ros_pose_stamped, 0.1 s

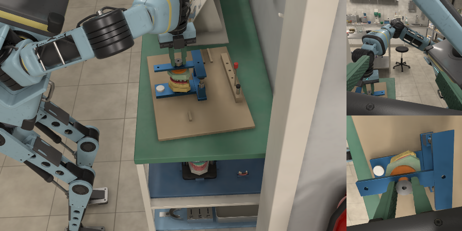R 506 -84 135, 0 0 -100, 99 15 0, 24. L 371 193 448, -14 -99 -7, -97 15 -18, 110. Camera 514 -1193 990, -3 71 -70, 100 -3 -6
right_pose: {position: {x: 0.5063, y: -0.0842, z: 0.1346}, orientation: {x: 0.653, y: 0.757, z: -0.001, w: 0.001}}
right_gripper: {position: 0.0242}
left_pose: {position: {x: 0.3712, y: 0.1933, z: 0.4484}, orientation: {x: 0.426, y: -0.595, z: 0.492, w: 0.473}}
left_gripper: {position: 0.1100}

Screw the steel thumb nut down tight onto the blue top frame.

right_pose: {position: {x: 0.5063, y: -0.0841, z: 0.1346}, orientation: {x: 0.653, y: 0.757, z: -0.002, w: 0.001}}
right_gripper: {position: 0.0362}
left_pose: {position: {x: 0.3715, y: 0.1932, z: 0.4484}, orientation: {x: 0.426, y: -0.595, z: 0.492, w: 0.473}}
